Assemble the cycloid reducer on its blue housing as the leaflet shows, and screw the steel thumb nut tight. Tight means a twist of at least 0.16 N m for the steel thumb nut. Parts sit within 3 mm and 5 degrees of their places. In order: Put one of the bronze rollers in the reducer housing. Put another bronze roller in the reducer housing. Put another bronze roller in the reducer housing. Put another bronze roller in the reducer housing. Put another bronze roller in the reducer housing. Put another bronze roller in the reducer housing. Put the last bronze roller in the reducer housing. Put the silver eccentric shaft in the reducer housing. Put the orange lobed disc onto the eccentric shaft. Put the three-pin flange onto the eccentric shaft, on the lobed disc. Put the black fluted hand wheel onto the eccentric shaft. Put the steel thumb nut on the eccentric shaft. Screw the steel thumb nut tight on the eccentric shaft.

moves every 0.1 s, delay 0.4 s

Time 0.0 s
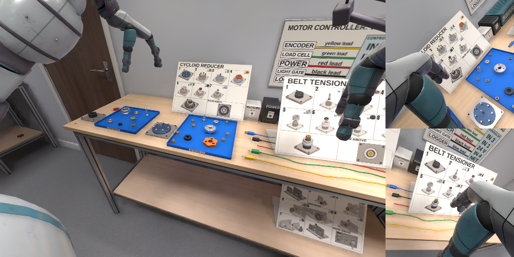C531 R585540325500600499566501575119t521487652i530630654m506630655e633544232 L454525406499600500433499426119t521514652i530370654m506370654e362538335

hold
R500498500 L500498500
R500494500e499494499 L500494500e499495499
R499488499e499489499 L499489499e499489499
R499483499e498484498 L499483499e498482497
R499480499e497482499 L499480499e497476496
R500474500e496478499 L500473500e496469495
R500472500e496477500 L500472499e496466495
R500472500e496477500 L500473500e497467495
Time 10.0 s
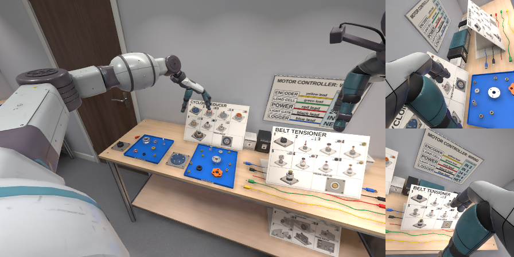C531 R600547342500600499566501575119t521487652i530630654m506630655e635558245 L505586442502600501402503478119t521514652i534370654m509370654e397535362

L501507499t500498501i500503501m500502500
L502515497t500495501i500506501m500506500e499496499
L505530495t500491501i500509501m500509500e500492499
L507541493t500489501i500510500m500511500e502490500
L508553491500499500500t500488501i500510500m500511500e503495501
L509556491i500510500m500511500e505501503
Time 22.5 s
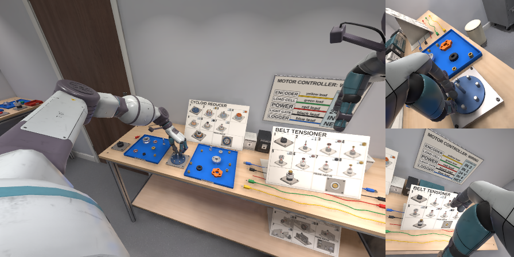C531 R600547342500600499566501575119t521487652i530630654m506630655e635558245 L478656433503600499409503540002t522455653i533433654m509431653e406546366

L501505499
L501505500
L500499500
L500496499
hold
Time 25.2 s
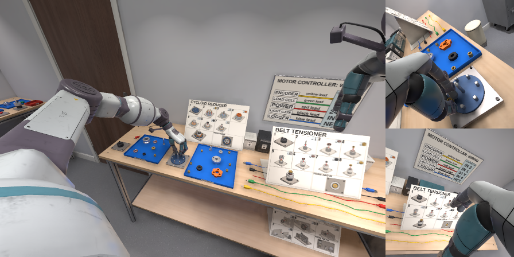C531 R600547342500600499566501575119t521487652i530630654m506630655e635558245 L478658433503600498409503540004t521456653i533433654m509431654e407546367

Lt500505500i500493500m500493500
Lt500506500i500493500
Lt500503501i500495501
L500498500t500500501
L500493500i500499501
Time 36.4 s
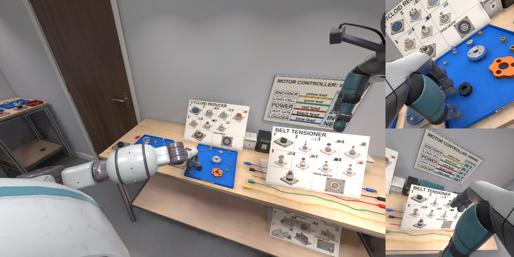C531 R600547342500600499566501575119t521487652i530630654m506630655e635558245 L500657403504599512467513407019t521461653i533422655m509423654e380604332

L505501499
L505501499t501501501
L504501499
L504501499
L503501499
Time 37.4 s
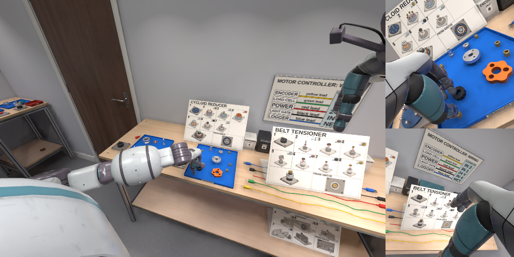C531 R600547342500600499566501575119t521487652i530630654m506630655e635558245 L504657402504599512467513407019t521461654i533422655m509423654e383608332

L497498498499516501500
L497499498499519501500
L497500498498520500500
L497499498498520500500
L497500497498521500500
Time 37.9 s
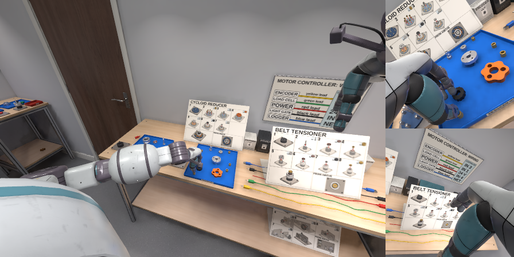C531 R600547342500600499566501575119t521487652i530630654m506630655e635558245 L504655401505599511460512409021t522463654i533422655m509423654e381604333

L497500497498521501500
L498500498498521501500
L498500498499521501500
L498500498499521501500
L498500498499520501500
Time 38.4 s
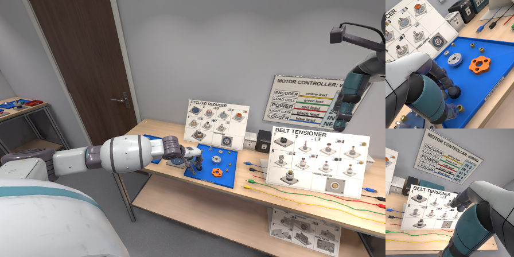C531 R600547342500600499566501575119t521487652i530630654m506630655e635558245 L503655399506600507432510428020t521462654i533422655m509423654e374587337

L498500498498520501500
L497501497498520501500
L498500497499520501500
L499500497499519501500
L499500498499516501500
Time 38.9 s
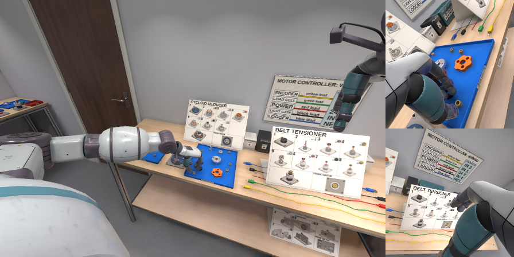C531 R600547342500600499566501575119t521487652i530630654m506630655e635558245 L502656398505600504410506456020t521462654i533422655m509423654e374576341

L499499499499513501500
L499500499499509501500
L499500499500505501500
hold
L500500500500501500500
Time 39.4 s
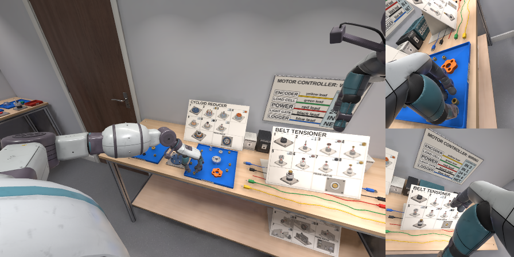C531 R600547342500600499566501575119t521487652i530630654m506630655e635558245 L501656396504600501401504488020t521462654i533422655m509423654e376578343

hold
hold
hold
L501500500500501500500
L502501500500504501500
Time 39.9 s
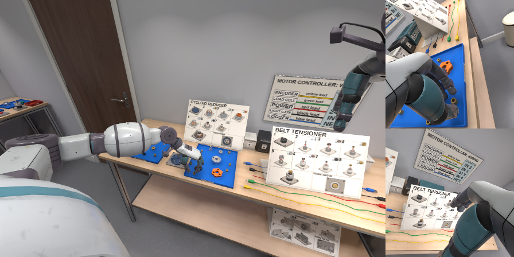C531 R600547342500600499566501575119t521487652i530630654m506630655e635558245 L500656396503600500400503497020t521462654i533422655m509423654e377580343

L503502500500506501500
L504503501500507501500
L503504501500505500500
L502505501
L500506500
L500506500
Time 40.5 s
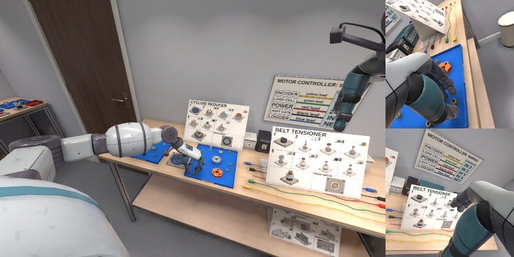C531 R600547342500600499566501575119t521487652i530630654m506630655e635558245 L501656396503600500400503502020t521462654i533422655m509423654e379582344

L500505500
L500505500
L500505500
L500505500
L500503500
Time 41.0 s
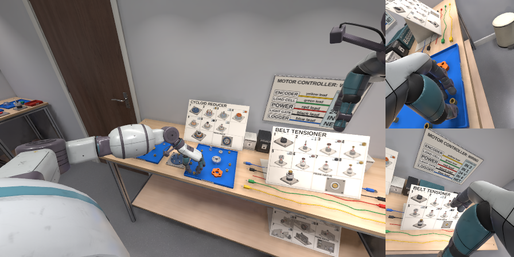C531 R600547342500600499566501575119t521487652i530630654m506630655e635558245 L502659396503600500400503506020t521462654i533422655m509423654e381585344

L500500500
hold
Lt500500499
hold
hold
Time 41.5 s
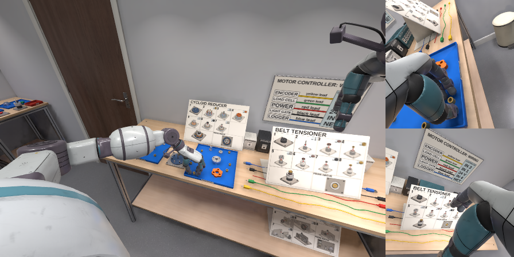C531 R600547342500600499566501575119t521487652i530630654m506630655e635558245 L502661396503600500400503506020t521462654i533422655m509423654e381586344

hold
Li500501500
Lt500497501i500505500m500503501
Lm500504501
Lt500496500i500505500
Lt500494500i500506500m500506500
Lt500494500i500505500m500506500
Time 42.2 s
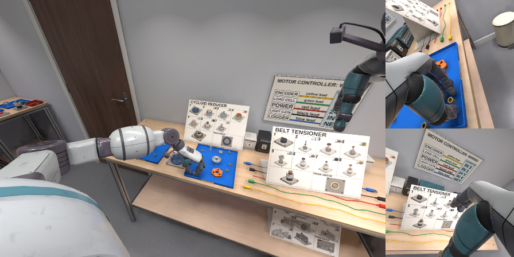C531 R600547342500600499566501575119t521487652i530630654m506630655e635558245 L502661396503600500400503506019t522462653i533423655m509423654e381586344

Lt500495500i500506500m500506500
Lt500499499i500502499m500501499
L500501500t500495498i500502499m500501498
Lt500491497i499503498m500503498
L500502500t501490497i499504498m500504498
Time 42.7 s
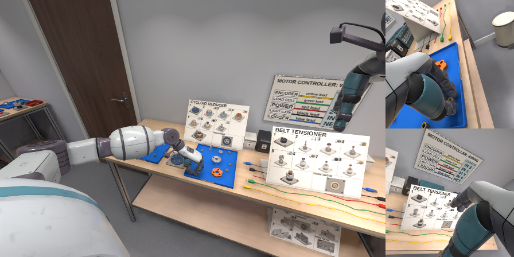C531 R600547342500600499566501575119t521487652i530630654m506630655e635558245 L502661396503600500400503506006t522456654i533430655m509430655e381586344

hold
L500502500i499504499
hold
hold
hold
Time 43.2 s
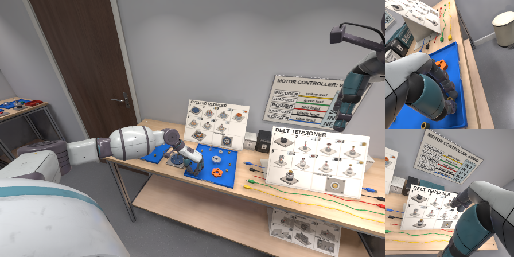C531 R600547342500600499566501575119t521487652i530630654m506630655e635558245 L502661396503600500400503506003t522454653i534432654m509431654e381586344

L500496500
L500491500
L500484500500496500500
L499481501500492500500
L496477502500488500500
L493475505500485500500
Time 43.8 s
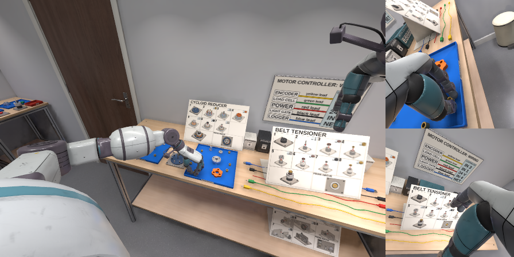C531 R600547342500600499566501575119t521487652i530630654m506630655e635558245 L502661396503600500400503506002t522454653i534432655m509431654e381586344

L488476509500482500500
L484480512500481499500
L481485515500481499500
L479489516500481500500
L477494517500480500500
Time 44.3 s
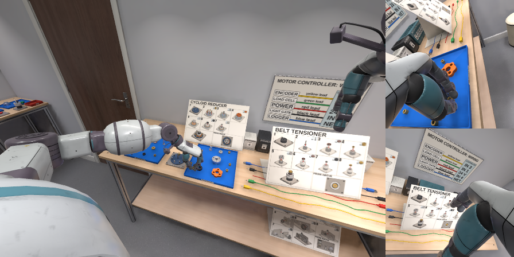C531 R600547342500600499566501575119t521487652i530630654m506630655e635558245 L501651398502600500400502491002t522454653i534432655m509431654e376577344

L476497518500480500500
L476499518500481500500
L477499518501481500500
L476500518501481500500
L476500519501481500500
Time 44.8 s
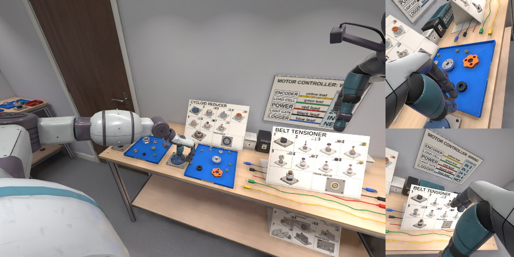C531 R600547342500600499566501575119t521487652i530630654m506630655e635558245 L491644405502600500409502458002t522454653i534432655m509431654e370558342

L476502519500480500500
L477503519500480500500
L478505517500481500500
L481508514500484501500
L488515509501489501500
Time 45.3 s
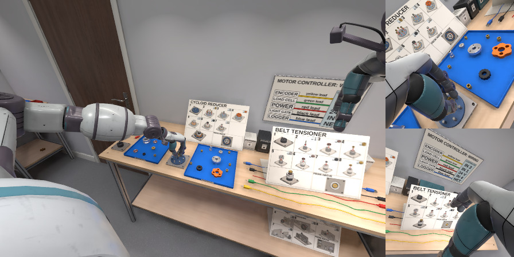C531 R600547342500600499566501575119t521487652i530630654m506630655e635558245 L479644414502600501428503430002t522454653i534432655m509431654e368544342

L495521504501494501500
L499521501
L500514500
L500507500500500500500
hold
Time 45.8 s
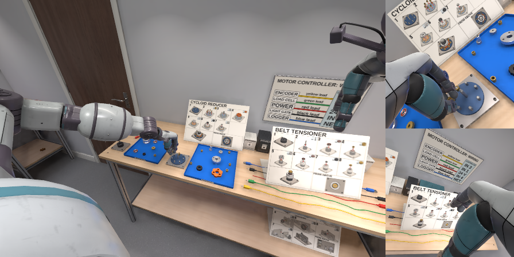C531 R600547342500600499566501575119t521487652i530630654m506630655e635558245 L469647422502600502452502413002t522454653i534432655m509431654e368543341

Lt500493498i499505498
hold
hold
L501501500
L501502500500500501500
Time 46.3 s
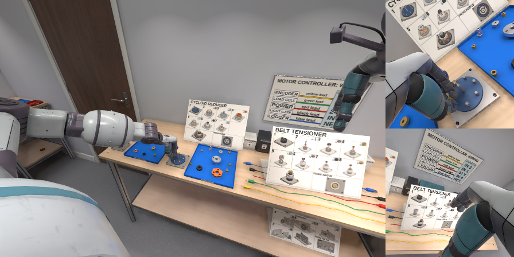C531 R600547342500600499566501575119t521487652i530630654m506630655e635558245 L469653422501600502453502412002t522454653i534432655m509431654e368549342

L501503500
L500503500
L500503500
L500503500
L500503500
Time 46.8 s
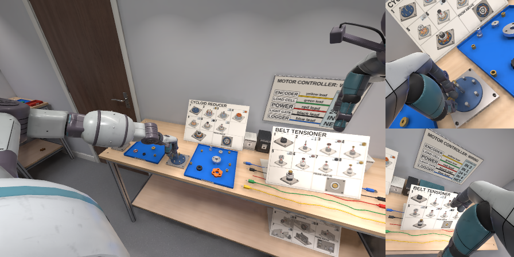C531 R600547342500600499566501575119t521487652i530630654m506630655e635558245 L469653422501600502453502412002t522454653i534433654m509431654e368550342

L500503500
L500503500
L500504500
L500504500
L500505500
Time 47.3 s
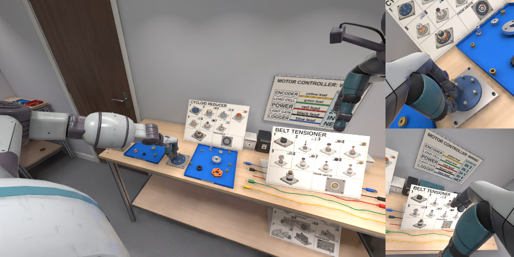C531 R600547342500600499566501575119t521487652i530630654m506630655e635558245 L469655422501600502453502412002t522454653i534433654m509431654e369551342

L500505500
L500505500
L500504500
hold
hold
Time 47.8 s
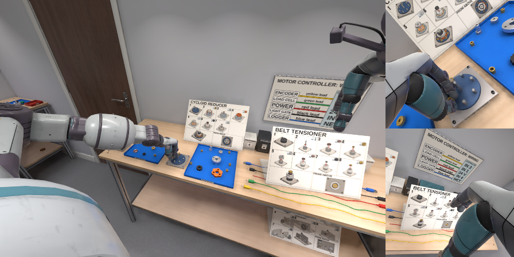C531 R600547342500600499566501575119t521487652i530630654m506630655e635558245 L469657422501600502453502412002t522454653i534433654m509431654e369553342

Lt500494498i499503499m500503499
Lt500498500i500501500m500501500
Lt500501500i500499500m500499500
hold
Lt500501500i500499500m500499500
Li500499500m500498500
Lt500503500i500497500m500496500
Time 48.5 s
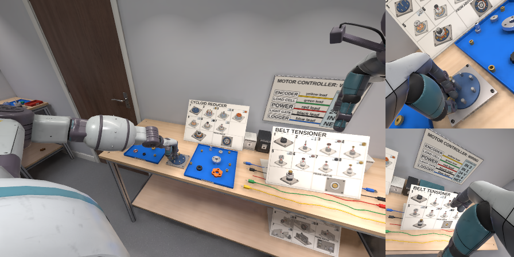C531 R600547342500600499566501575119t521487652i530630654m506630655e635558245 L469658422501600502453502412002t522454653i534432654m509431654e369554342

Lt500507499i500492499m500491500
Lt500506500i500490500m501490501
Lt500503500i500493500m501491501
L501500501i500498501m501493502
L501494501m501493502
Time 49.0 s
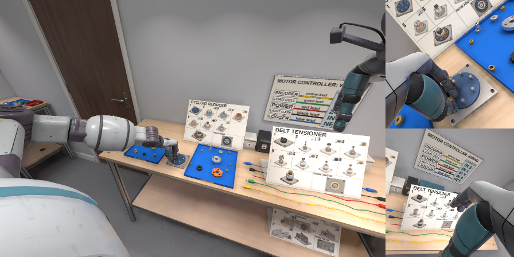C531 R600547342500600499566501575119t521487652i530630654m506630655e635558245 L469658422501600502454502411007t521457653i534430655m508429654e369554342

L502486501
L506472503
L512464505m500503500
L527468512m499505500
L541482518
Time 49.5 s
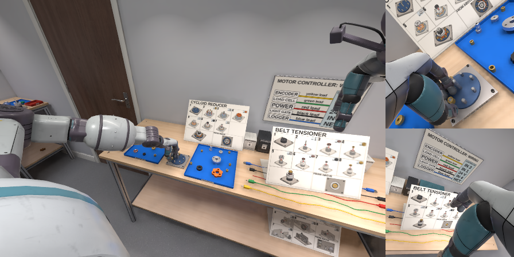C531 R600547342500600499566501575119t521487652i530630654m506630655e635558245 L469657422501600502454502411020t521462653i534422655m509421654e369553342

L551495522
L554499525e544577516
L556500525
L556500524
L553507521
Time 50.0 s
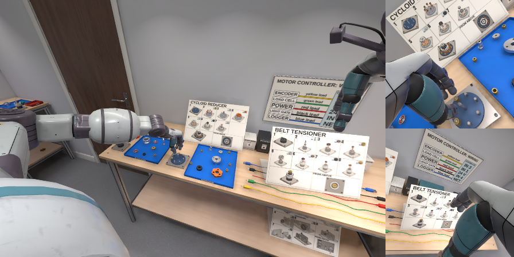C531 R601547342500600499566501575119t521487652i530630654m506630655e635558246 L479644427501600502453502412020t521462653i534422655m509421655e371562344

L547515519
L533524514
L519528509
L507525504
L501517500
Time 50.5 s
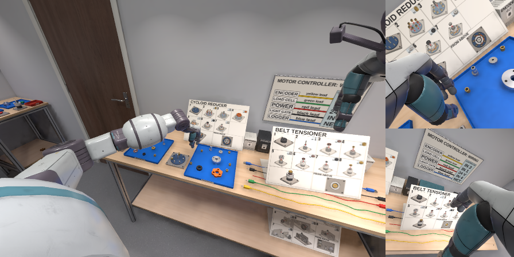C531 R600547342500600499566501575119t521487652i530630654m506630655e635558245 L506644438501600501453501412019t521462653i534422655m509422655e396593351

L499508499501500499500
hold
hold
hold
hold
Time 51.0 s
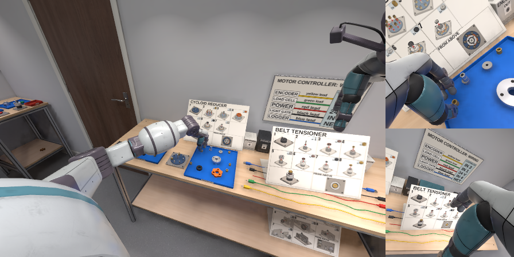C531 R600547342500600499566501575119t521487652i530630654m506630655e635558245 L516655442500600502453502412019t521462653i534422655m509422655e408602352

hold
L500501501
L501501503
L501503503
L502504503
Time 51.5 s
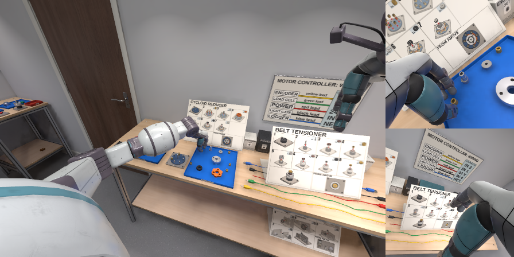C531 R600547342500600499566501575119t521487652i530630654m506630655e635558245 L516656442501600502453503412019t521462653i534422655m509422655e407602352

L501505502
L501505501
L500505500
L500506500
L500506500
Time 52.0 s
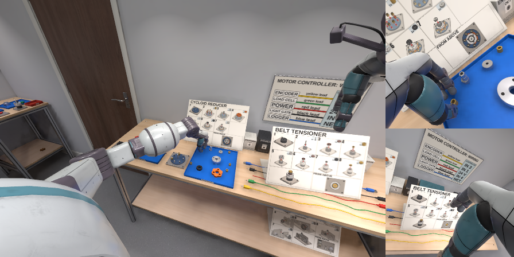C531 R600547342500600499566501575119t521487652i530630654m506630655e635558245 L516657443501600502453503412019t521462653i534422655m509422655e408603352

L500506500
L500505500
L499504500
hold
L500500500
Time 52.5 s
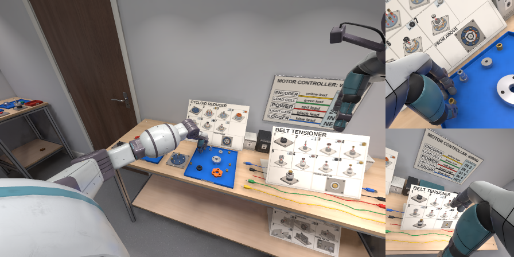C531 R600547342500600499566501575119t521487652i530630654m506630655e635558245 L516660443501600502453503412019t521462653i534422655m509422655e409604352

hold
Lt500501501
hold
hold
hold
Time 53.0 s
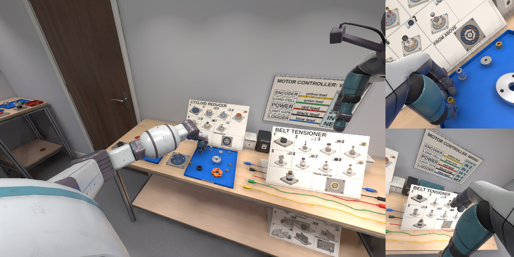C531 R600547342500600499566501575119t521487652i530630654m506630655e635558245 L516661444501600502453503412019t522461653i534422655m509422655e409604352

Lt500497500i500503500m500503500
Lt500494500i500506500m500506500
hold
Lt500493499i500506499m500506499
Lt500493499i500506499m500506499
Li500505500m500505500
Lt500498499i499500500m500500499
